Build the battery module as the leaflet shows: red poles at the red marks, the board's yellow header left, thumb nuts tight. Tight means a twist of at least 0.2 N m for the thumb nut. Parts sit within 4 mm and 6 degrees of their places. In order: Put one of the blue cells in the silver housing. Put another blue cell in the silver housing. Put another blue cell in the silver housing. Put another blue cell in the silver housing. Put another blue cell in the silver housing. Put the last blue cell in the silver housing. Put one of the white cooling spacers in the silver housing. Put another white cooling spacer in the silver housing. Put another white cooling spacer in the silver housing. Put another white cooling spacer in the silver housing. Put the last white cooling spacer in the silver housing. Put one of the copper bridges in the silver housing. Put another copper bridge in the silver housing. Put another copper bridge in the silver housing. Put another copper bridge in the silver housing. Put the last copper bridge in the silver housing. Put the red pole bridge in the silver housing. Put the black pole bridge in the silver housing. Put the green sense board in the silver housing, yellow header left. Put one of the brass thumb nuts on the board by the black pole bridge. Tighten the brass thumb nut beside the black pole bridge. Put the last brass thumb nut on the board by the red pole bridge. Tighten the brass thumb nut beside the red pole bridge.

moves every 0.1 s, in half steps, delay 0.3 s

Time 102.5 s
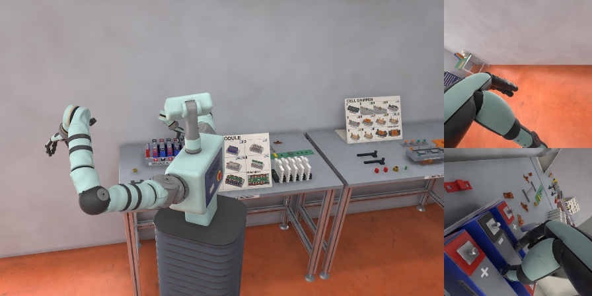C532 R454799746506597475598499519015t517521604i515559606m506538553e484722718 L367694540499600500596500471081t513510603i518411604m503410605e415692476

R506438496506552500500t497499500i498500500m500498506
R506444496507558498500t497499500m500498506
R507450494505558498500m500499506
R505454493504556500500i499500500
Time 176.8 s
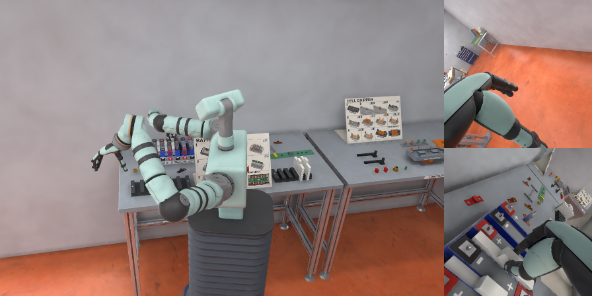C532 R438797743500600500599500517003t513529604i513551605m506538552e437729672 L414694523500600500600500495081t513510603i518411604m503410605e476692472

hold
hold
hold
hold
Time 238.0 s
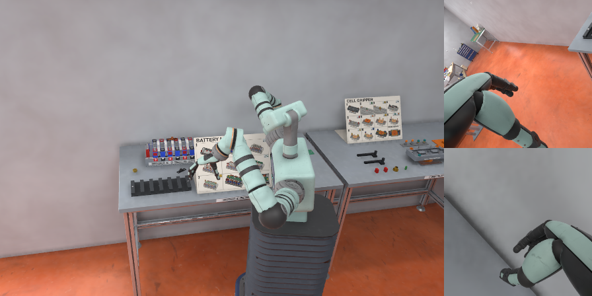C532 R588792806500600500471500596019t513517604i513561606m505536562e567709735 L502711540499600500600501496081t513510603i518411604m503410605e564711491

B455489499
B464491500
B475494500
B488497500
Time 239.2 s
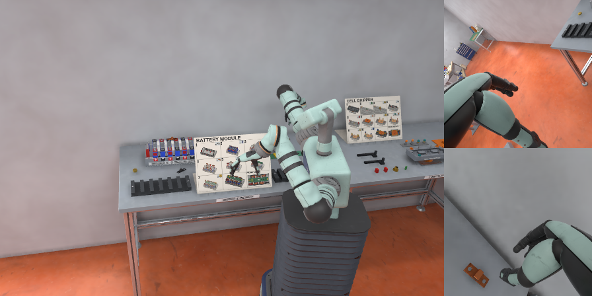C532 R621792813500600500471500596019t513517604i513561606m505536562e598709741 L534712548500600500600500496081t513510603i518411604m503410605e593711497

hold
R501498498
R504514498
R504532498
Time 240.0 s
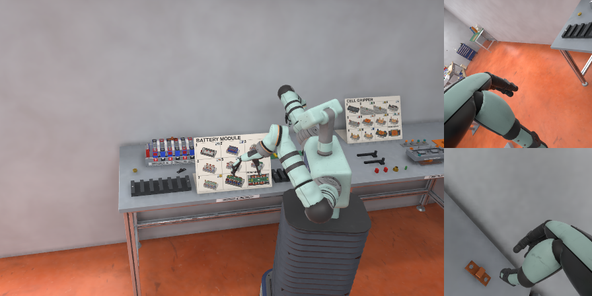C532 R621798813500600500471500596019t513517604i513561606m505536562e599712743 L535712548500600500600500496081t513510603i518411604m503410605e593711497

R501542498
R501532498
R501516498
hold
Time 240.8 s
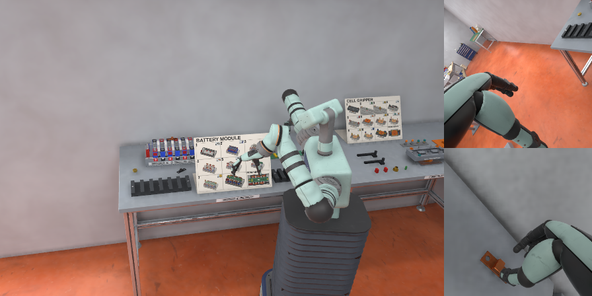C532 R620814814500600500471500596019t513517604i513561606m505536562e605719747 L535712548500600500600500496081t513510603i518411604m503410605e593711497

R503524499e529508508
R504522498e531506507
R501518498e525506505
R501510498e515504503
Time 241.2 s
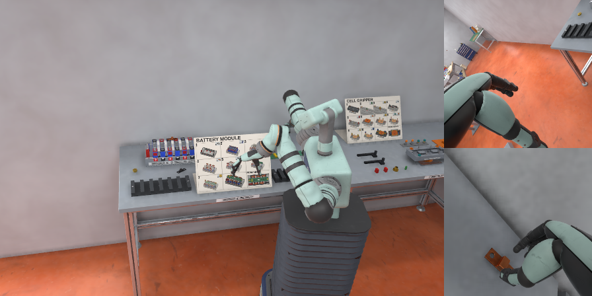C532 R621818813500600500471500596019t513517604i513561606m505536562e610721749 L535712548500600500600500496081t513510603i518411604m503410605e593711497

Re504502501
hold
hold
Rt500503500i500496499
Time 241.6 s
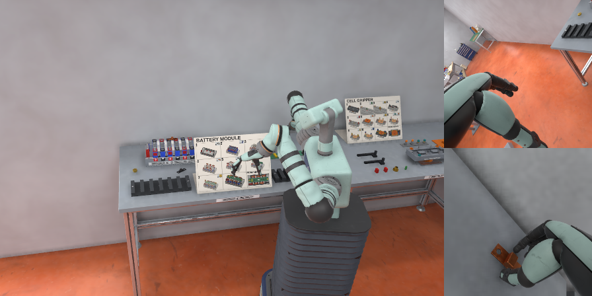C532 R621822813500600500471500596019t513517604i513561606m505536562e614722750 L535712548500600500600500496081t513510603i518411604m503410605e593711497

Rt500505500i500493499
Ri500494500
Rt500504500
Rt500504500i500496500
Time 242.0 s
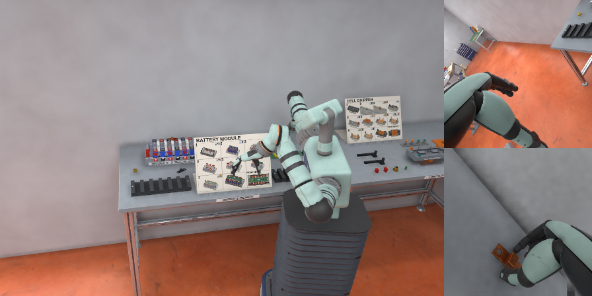C532 R621822813500600500471500596017t513519604i513559605m505536562e613722750 L535712548500600500600500496081t513510603i518411604m503410605e593711497

Rt500504500i500494500
Rt500504500
Rt500502499i500497499
Rt500506498i501493497m500500499
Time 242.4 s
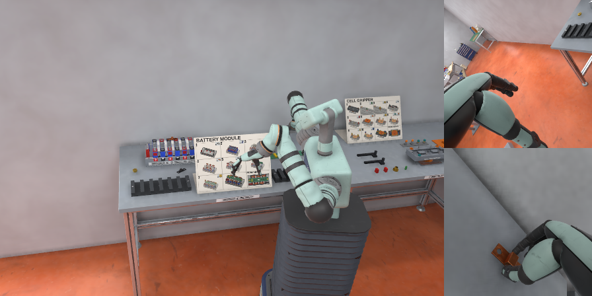C532 R621822813500600500471500596009t513523604i513554606m505536562e613722750 L535712548500600500600500496081t513510603i518411604m503410605e593711497

Rt501510497i502490496m500500497
Rt501511497
Rt501511497m500500497
Ri501491497m500500497
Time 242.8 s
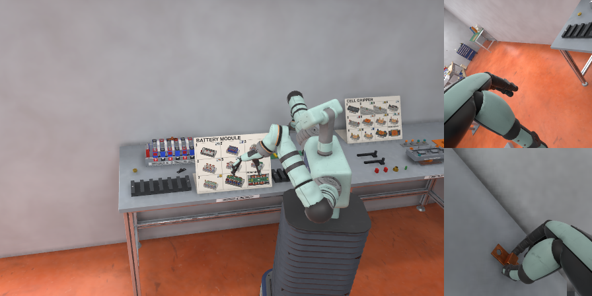C532 R621822813500600500471500596008t513524604i513552605m505536562e613722750 L535712548500600500600500496081t513510603i518411604m503410605e593711497

hold
Rm500500497
R501492498
R501478498e492486494
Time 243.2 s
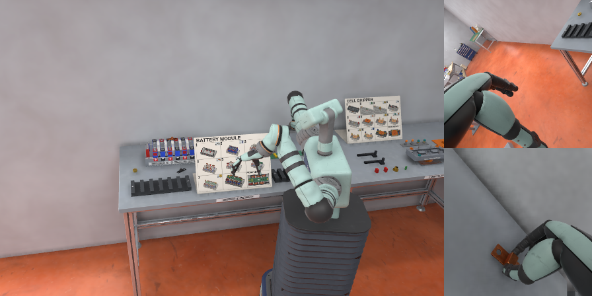C532 R621822813500600500471500596008t513524604i513552605m505536558e613722750 L535712548500600500600500496081t513510603i518411604m503410605e593711497

R502462497m500500498e484478491
R502452497e475474487
R501446498e471472485
R501448498m500501498
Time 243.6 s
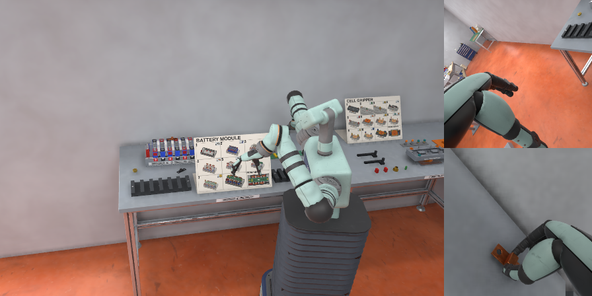C532 R621820813500600500471500596008t513524604i513552605m505536556e611719749 L535712548500600499600500496081t513510603i518411604m503410605e593711497

R503456499
R503474499
hold
hold
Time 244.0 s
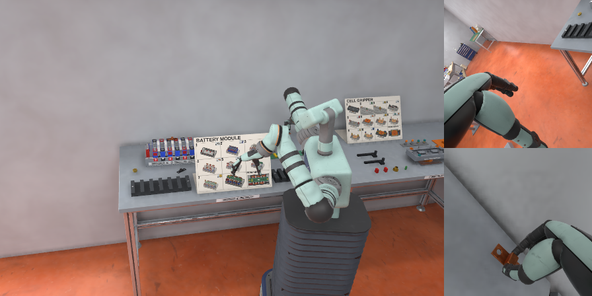C532 R621809813500600500471500596008t513524604i513552605m505537554e606714746 L535712548500600499600500496081t513510603i518411604m503410605e593710497

hold
hold
B502501500
B508502500
B518504500
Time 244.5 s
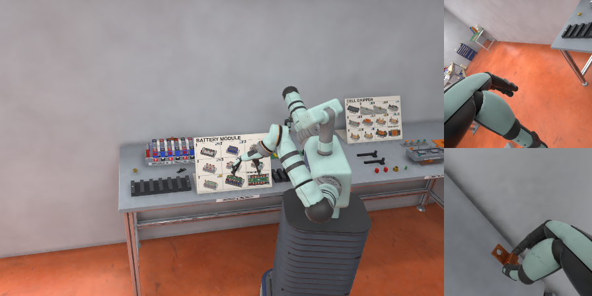C532 R621807813500600500471500596008t513524604i513552605m505538553e605714746 L535712548500600499600500496081t513510603i518411604m503410605e593710497

R495496497501500498500 B527507500
B535510500
B543512500
B550513500
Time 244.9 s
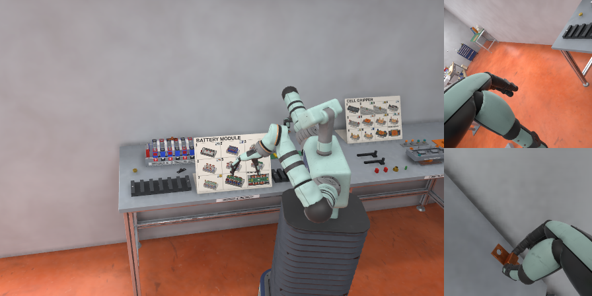C532 R617807812499600500471500596008t513524604i513552605m505538553e598713744 L531711547499600499600501496081t513510603i518411604m503410605e586711495

B556514500
B560516500
B562517501
B564517501
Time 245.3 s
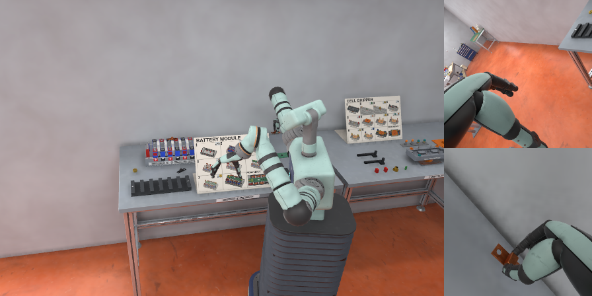C532 R595807807500600500471500596008t513524604i513552605m505538553e576713739 L509712542499600500600501496081t513510603i518411604m503410605e564711491

R502494497 B565517500
B563517500
B561516500
B557514500
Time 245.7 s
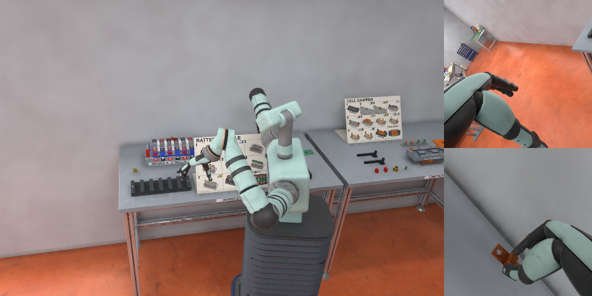C532 R566807801500600500471500596008t513524604i513552605m505538553e547714732 L480712535500600500600500497081t513510603i518411604m503410605e536711484

B551513500
B545512500
B538510500
B529508500
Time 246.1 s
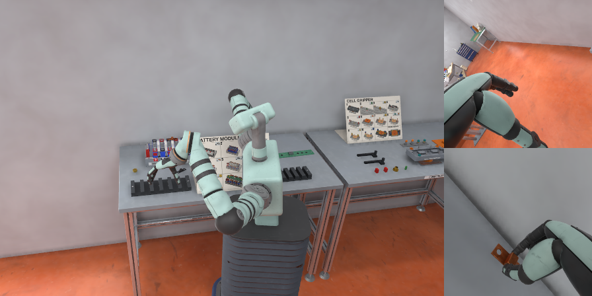C532 R539807795501600500471500596008t513524604i513552605m505538553e522714727 L453712529500600500600500497081t513510603i518411604m503410605e510710478

B520506500
B511503500
hold
hold
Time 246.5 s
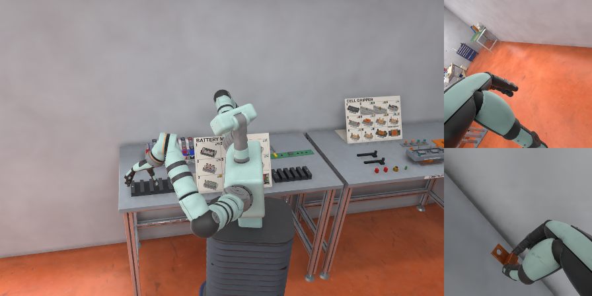C532 R523807791501600500471500596008t513524604i513552605m505538553e508714723 L437712525500600500600500497081t513510603i518411604m503410605e497710475

hold
hold
hold
hold
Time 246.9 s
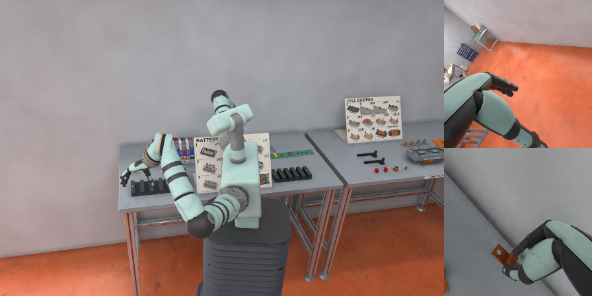C532 R523807791500600500471500596008t513524604i513552605m505538553e507714723 L437711525499600499600501497081t513510603i518411604m503410605e496710475

hold
hold
hold
hold
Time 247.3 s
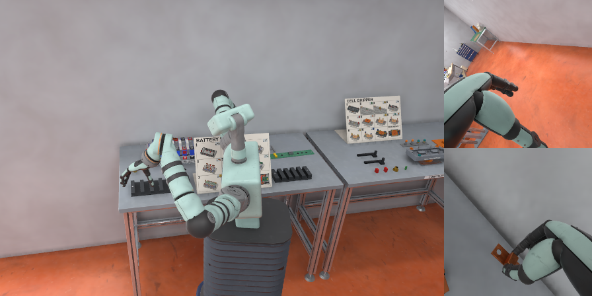C532 R522807791500600500471500596008t513524604i513552605m505538553e507714723 L436712525500600500600500497081t513510603i518411604m503410605e495710475

R498476496
R492454494
R475442490500502500500
R457440482
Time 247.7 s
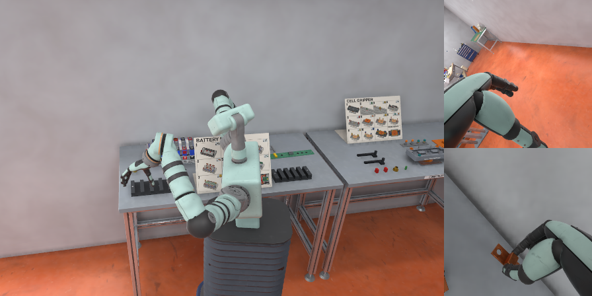C532 R522807791500600500471500596008t513524604i513552605m505538553e506713723 L437712525500600499600500497081t513510603i518411604m503410605e495710475

R433448473500502500500
R415462468500504500500
R406476464500504500500
R403486461500504500500e449478450
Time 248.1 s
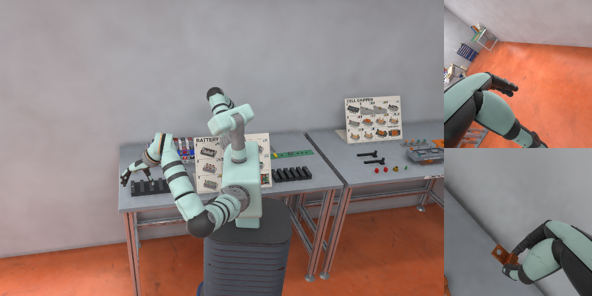C532 R515795788500600500472500596008t513524604i513552605m505538553e496705715 L437712525500600499600500497081t513510603i518411604m503410605e495710475

R401492463499504502500
R401492463499504502500
R401492463500504500500
R403492461500504500500
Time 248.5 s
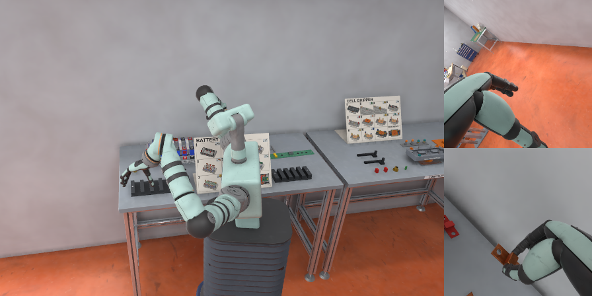C532 R493791781500600501475499597008t513524604i513552605m505538553e483701704 L436712525500600499600500497081t513510603i518411604m503410605e496710475

R407490459499504502500
R414488459
R432486458499502502500
R455486456
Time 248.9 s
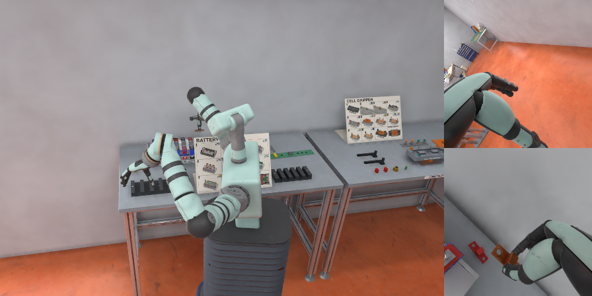C532 R470790773500600501479500598008t513524604i513552605m505538553e474700693 L437712525500600499600500497081t513510603i518411604m503410605e496710475

R480496462500502500500
R501510471e481510475
R506518485e480520486
R505520496e483522496
